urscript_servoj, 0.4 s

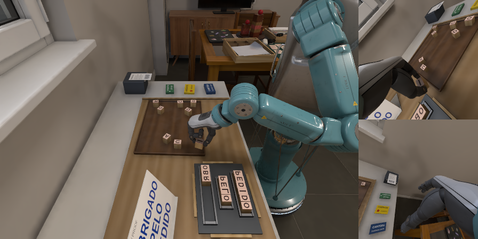R joints 131 0 -84 81 -96 95 -99, 477 74 448, 0 0 -100, 100 0 0, 96, tips 15 -12 123, 21 106 124, 4 106 125. L joints -33 27 56 127 57 -73 -9, 265 513 96, 0 0 -100, -98 -18 0, 11, tips 15 -28 124, 15 -64 125, 7 -44 64. Torso joints 281. Base. Camera 83 921 555, 42 -65 -64, -84 -54 -1
servoj([2.2806, -0.0024, -1.4699, 1.4112, -1.6692, 1.6539, -1.7324]) # right
rq_move(0) # right
set_thumb([0.015, -0.012, 0.123]) # right
set_index([0.021, 0.106, 0.124]) # right
set_middle([0.004, 0.106, 0.125]) # right
servoj([-0.5802, 0.4747, 0.9772, 2.2203, 1.0029, -1.2698, -0.1534]) # left
rq_move(226) # left
set_thumb([0.015, -0.028, 0.124]) # left
set_index([0.015, -0.064, 0.125]) # left
set_middle([0.007, -0.044, 0.064]) # left
set_torso([0.281])
set_base([0.000, 0.000, 0.0000])

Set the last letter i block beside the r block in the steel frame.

servoj([-0.6361, 0.4134, 1.1732, 2.0493, 1.0323, -1.2314, -0.1845]) # left
rq_move(255) # left
set_thumb([0.016, -0.037, 0.122]) # left
set_index([0.016, -0.056, 0.123]) # left
set_middle([0.007, -0.045, 0.063]) # left
